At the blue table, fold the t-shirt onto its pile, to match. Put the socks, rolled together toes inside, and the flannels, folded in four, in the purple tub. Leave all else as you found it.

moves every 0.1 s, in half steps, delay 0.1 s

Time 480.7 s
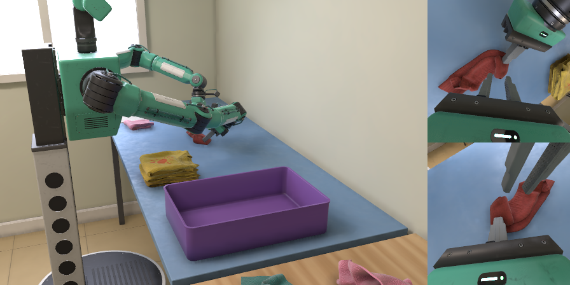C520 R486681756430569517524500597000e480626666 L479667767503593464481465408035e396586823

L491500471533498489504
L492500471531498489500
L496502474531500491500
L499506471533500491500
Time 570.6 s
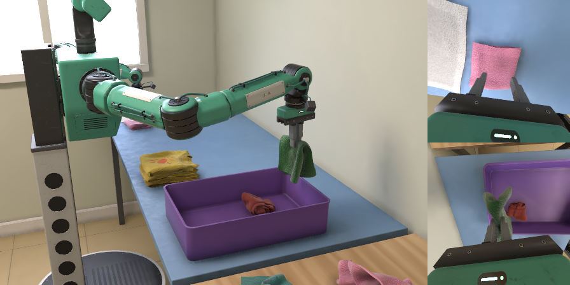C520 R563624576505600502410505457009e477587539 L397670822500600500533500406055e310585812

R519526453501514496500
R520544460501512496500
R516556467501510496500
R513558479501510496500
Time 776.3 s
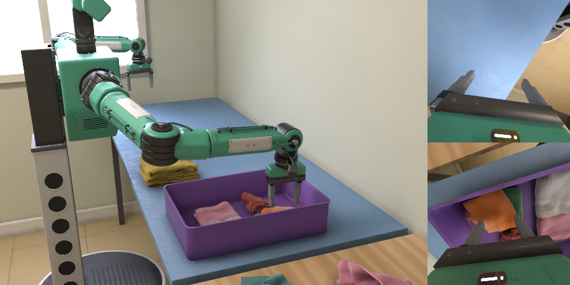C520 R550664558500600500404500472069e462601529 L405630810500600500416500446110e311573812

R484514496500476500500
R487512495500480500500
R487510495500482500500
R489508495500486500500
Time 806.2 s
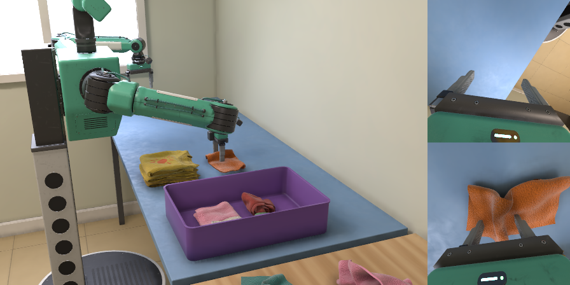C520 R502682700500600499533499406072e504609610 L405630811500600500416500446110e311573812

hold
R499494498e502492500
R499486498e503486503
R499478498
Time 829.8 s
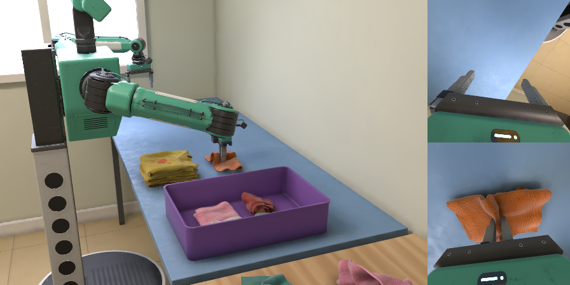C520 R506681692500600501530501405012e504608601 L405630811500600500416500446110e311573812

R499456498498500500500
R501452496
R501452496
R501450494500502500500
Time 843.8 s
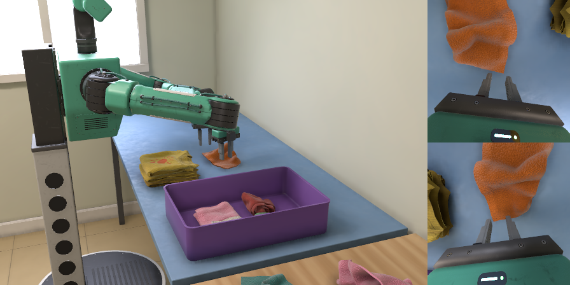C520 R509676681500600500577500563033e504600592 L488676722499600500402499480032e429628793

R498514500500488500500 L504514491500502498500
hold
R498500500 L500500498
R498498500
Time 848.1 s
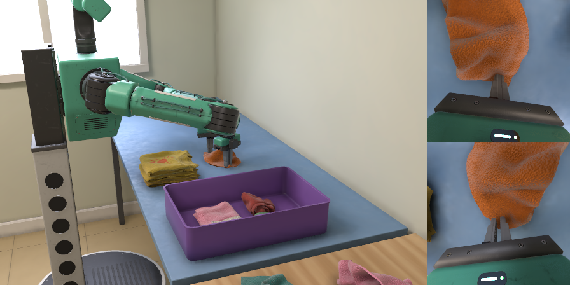C520 R511684684501600500573499568009e504605595 L493684720500600500402500480000e430631790

hold
hold
L500506500
hold
hold
L498504500
hold
hold
R498504500
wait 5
L500506500
hold
L498504500
hold
hold
hold
hold
L498506500
hold
R498506500
L498504500
R498504500
hold
L498506500
hold
L498504500
hold
hold
hold
L498506500
hold
hold
R498506500 L498504500
hold
hold
R498504500 L498506500
hold
hold
hold
L498504500
hold
hold
hold
L498506500
hold
R498506500
L498504500
hold
hold
L498496500
L498492501502500499510
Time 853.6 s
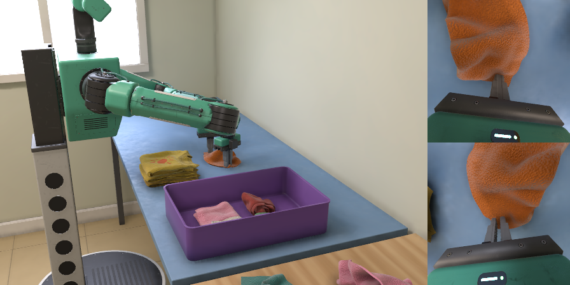C520 R511684684501600500573499568009e504605595 L493684720500600500402500480000e430631790

L498490501503500497509
L496488501501500496521
L494488501501500494500
L492490500502500492523
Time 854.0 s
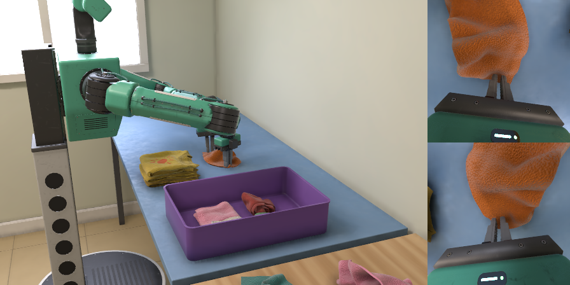C520 R511684684501600500573499568009e504605595 L492682721503600501402503480020e430630791

L492494500502500492500
L492496500499500494500
L494502501
L496506501500502498500
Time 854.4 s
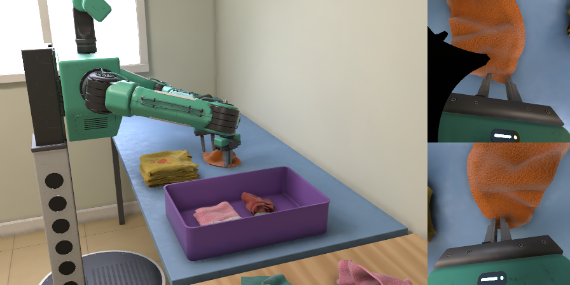C520 R511684684501600500573499568009e504605595 L491681721508600502402508480032e428631792

hold
hold
hold
L498502501
L497504503
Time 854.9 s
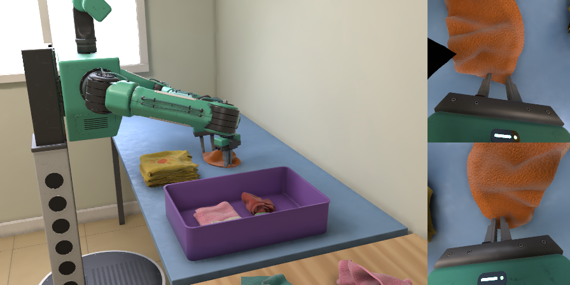C520 R511684684501600500573499568009e504605595 L491682721508600502402508481032e427631793

L495506505
L495504505
L497502503
hold
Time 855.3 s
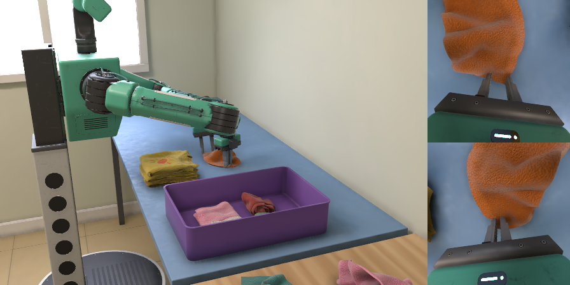C520 R511684684501600500573499568009e504605595 L490683722508600502402508481032e426631793

hold
hold
L498502500
L500504500
L500506500
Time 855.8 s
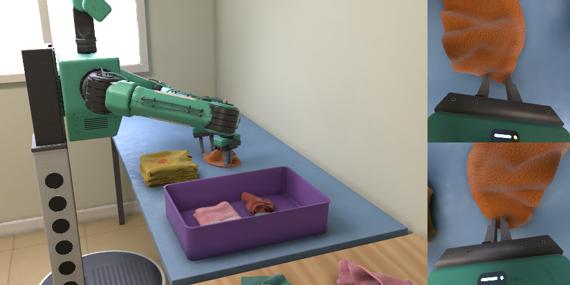C520 R511684684501600500573499568009e504605595 L490684722508600502402508481032e426631793

L500506500
L498506500
L498506500500498500495
L500506500
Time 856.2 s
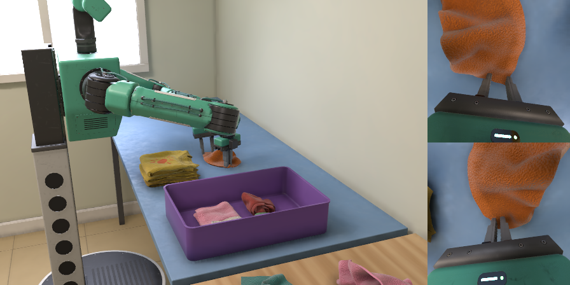C520 R511684684501600500573499568009e504605595 L490684722508600502402508481028e426632793

L504504501500500500495
L506504501
L506504501500500498495
L504504501
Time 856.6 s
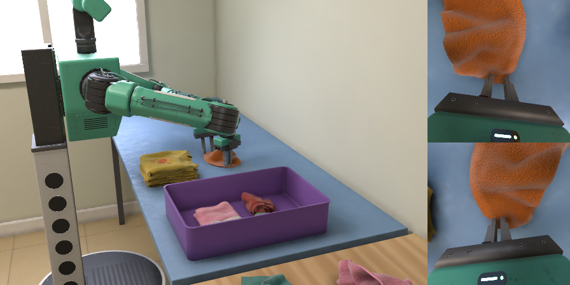C520 R511684684501600500573499568009e504605595 L491684722508600502402508481019e427632793

L503504503500500500494
L505504503
L505504503502500500496
L506502501
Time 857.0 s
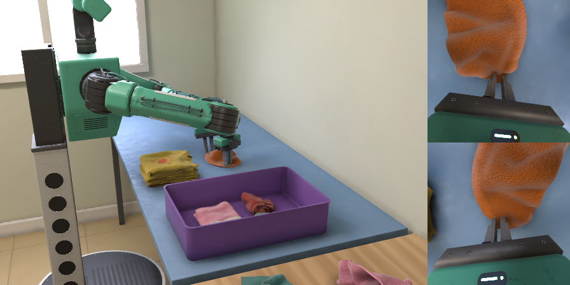C520 R511684684501600500573499568009e504605595 L492684722508600502402508481009e427631792

L504504501500500500497
L504504501
L503504503
hold
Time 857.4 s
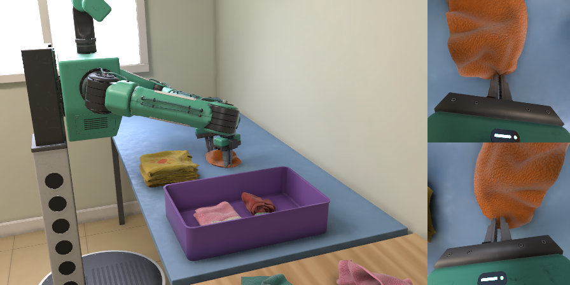C520 R511684684501600500573499568009e504605595 L493684722508600502402508481004e428631792

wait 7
L500506500
hold
hold
hold
L498504501
hold
hold
hold
L498506500
hold
hold
hold
hold
hold
hold
L498504501
hold
hold
L498506500
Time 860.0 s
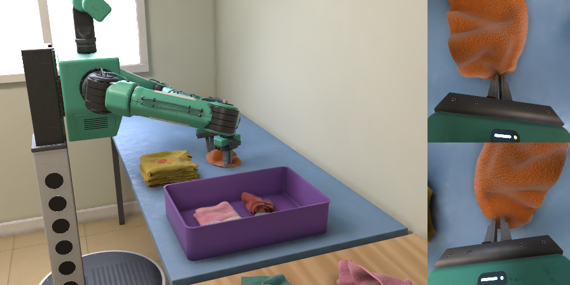C520 R511684684501600500573499568009e504605595 L493684723508600502402508481004e428631792

hold
hold
hold
hold
hold
hold
L498504501
hold
hold
L498506500
hold
hold
hold
hold
hold
hold
hold
L498504501
hold
hold
L498506500
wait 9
R498490500500504502500 L499490504500498500500
R499476498500508502500 L499476506500496502500
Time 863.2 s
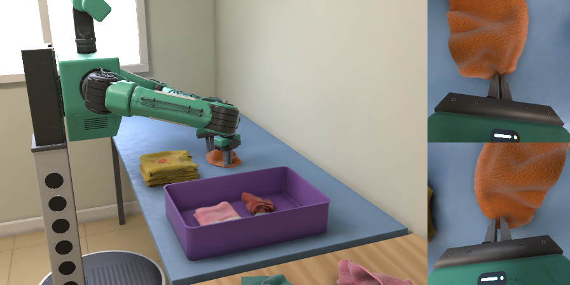C520 R511684684500600500573500568008e504605595 L493684723508600502402508481004e428631792

R499464498500512500500 L498464508500496502500
R497458497500512500500 L496456507500496502500
R497454497500512500500 L496452509501496504500
R496450499500514500500 L497452512499496504500
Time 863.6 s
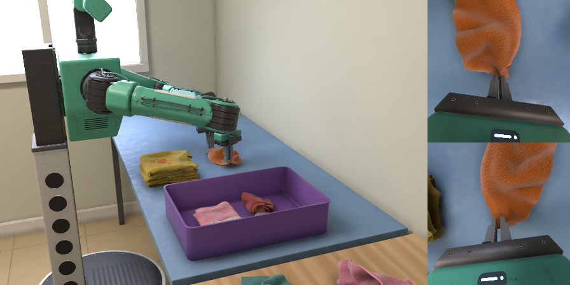C520 R511677684500600500579500562008e504601594 L493676724506600502403507478004e429628794

R498450500500516500500 L497450514499494504500
R496448499500516500500 L492448517499494504500
R494444501500514500500e503470503 L490444518500496502500
R490442506498512500500 L489440520500496502500
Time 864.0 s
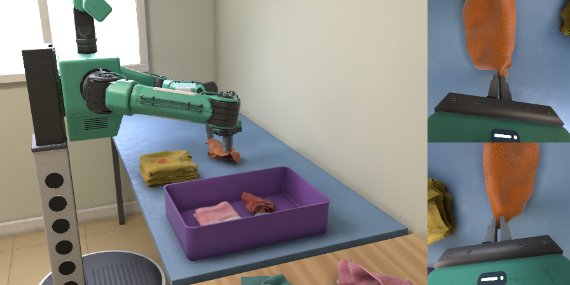C520 R511665684500600500585500552008e505596592 L493666728503600501404504474004e429623796

R487438513498510500500 L488440526500496502500e497462522
R483436519500510500500 L485436529e495442530
R479434526500510500500 L480434532500496502500e490434535
R476436531500510500500 L478434534e486432534
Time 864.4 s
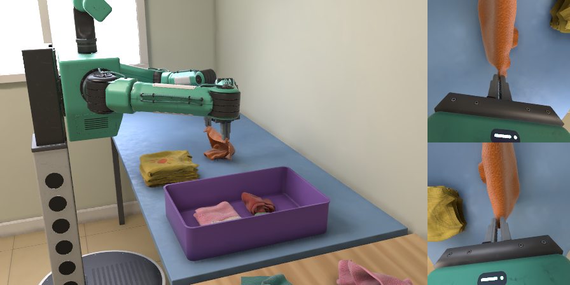C520 R508652687500600500589500545006e506589596 L490652734503600501404503472004e427611803

R473438537500510500495 L477438538500496502500e480444532
R470440538500512500500 L476440540500496502500e477460527
R468446540500512500500 L474446541500496502500e473454528
R468452538500510500500 L472452541500496502500e468452529
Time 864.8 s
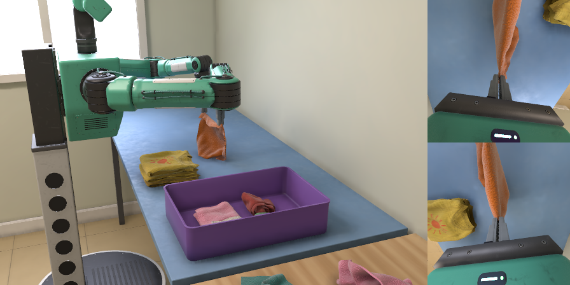C520 R503639695500600500593500537003e507583604 L485639742501600501405501469004e421600810

R465462535500506500500 L470460540500498502500e462466530
R463466534500504500500 L468466540
R461470536 L462470538
R457472535 L456472537
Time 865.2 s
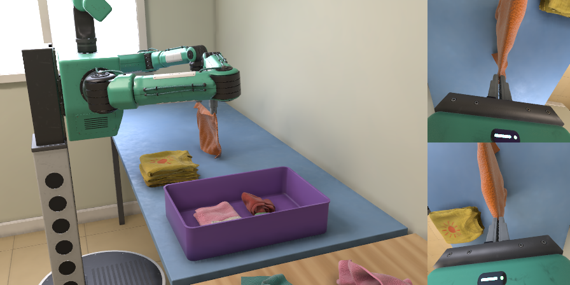C520 R495631703500600500594500533003e506578613 L479631751500600500405500467004e412594816

R453474534 L454474536
R449476533 L450476535
R449480531 L449480533
R449484531 L447482531
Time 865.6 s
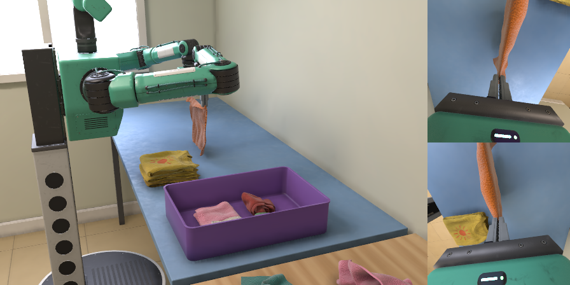C520 R485625711500600500594500533003e505576623 L469626760500600500405501467004e400592822

R450486529e492488543 L450486529
R452488528e490484543 L450488527
R455490524 L453490526
R458492523 L455492524
